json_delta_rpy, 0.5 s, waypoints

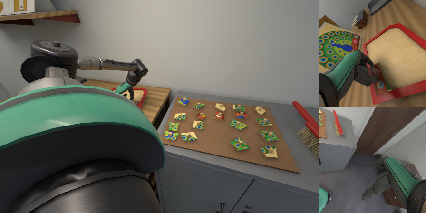R 320 -300 1205, 0 0 -100, 100 0 0, 96, tips 15 -12 123, 21 106 124, 4 106 125, -13 107 122, -28 104 102. L 208 725 937, 0 3 -100, 83 -55 -2, 16, tips 15 -24 124, 15 -69 125, 6 -42 72, -10 -41 64, -22 -39 59. Base. Head 60 35. Camera 80 77 1356, 36 71 -60, 86 -50 -7

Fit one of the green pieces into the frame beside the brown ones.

{"right": {"position": {"x": 0.1, "y": 0.0, "z": -0.1}, "thumb": {"thumb_x": 0.0, "thumb_y": 0.1, "thumb_z": 0.0}, "index": {"index_x": 0.0, "index_y": -0.1, "index_z": 0.0}, "ring": {"ring_x": 0.0, "ring_y": -0.1, "ring_z": 0.0}}, "left": {"position": {"x": 17.2, "y": -18.5, "z": 50.4}, "rotation": {"roll": -0.4, "pitch": 0.2, "yaw": -5.3}, "grip": 0.16, "thumb": {"thumb_x": -0.1, "thumb_y": -0.7, "thumb_z": 0.0}, "index": {"index_x": 0.0, "index_y": 0.5, "index_z": -0.1}, "middle": {"middle_x": 0.6, "middle_y": -0.9, "middle_z": 1.6}, "ring": {"ring_x": 0.0, "ring_y": 1.0, "ring_z": 2.1}, "little": {"little_x": 0.2, "little_y": -0.1, "little_z": 0.1}}, "head": {"pan": -0.1, "tilt": 0.0}}
